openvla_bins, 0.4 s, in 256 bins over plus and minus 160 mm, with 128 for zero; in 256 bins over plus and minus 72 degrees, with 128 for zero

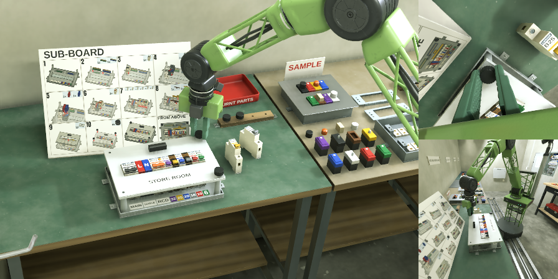R -28 -8 1783, -5 79 61, 94 24 -24, 22. Base. Camera 1165, 5 -79 -61

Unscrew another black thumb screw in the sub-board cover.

128 128 128 131 79 90 24 128 128 128
